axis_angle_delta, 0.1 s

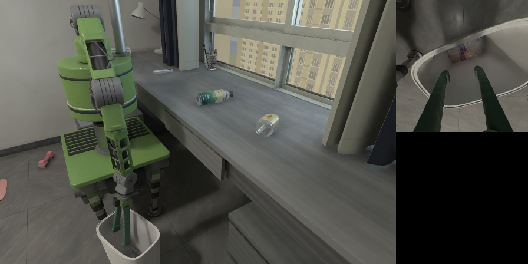R 472 -114 278, 7 -24 -97, 98 18 3, 88. Camera 1323 -187 1279, -75 45 -49, 52 85 -1

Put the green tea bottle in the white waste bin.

position: 0.0 1.1 1.8; rotation: 0.82 0.53 -0.22 3.7
